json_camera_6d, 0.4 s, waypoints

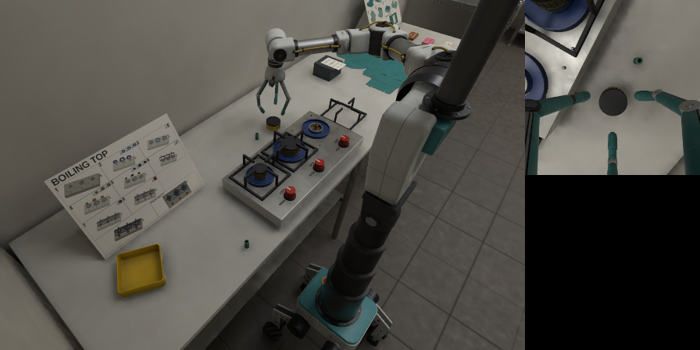R 48 -285 1394, -1 68 73, -76 -48 44, 80, tips 0 -47 200, 40 23 200, -40 23 200. Base. Camera 946, 1 -68 -73
{"arm": {"position": [0.048, -0.285, 1.394], "rotation": [-0.652, 0.552, -0.520, -0.758, -0.481, 0.440], "gripper": 0.080, "thumb": [0.000, -0.047, 0.200], "index": [0.040, 0.023, 0.200], "middle": [-0.040, 0.023, 0.200]}, "base": [0.000, 0.000, 0.000]}

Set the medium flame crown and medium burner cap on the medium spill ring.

{"arm": {"position": [0.048, -0.231, 1.473], "rotation": [-0.652, 0.555, -0.517, -0.758, -0.485, 0.437], "gripper": 0.081, "thumb": [0.000, -0.047, 0.200], "index": [0.041, 0.023, 0.200], "middle": [-0.041, 0.024, 0.200]}, "base": [0.000, 0.000, 0.000]}
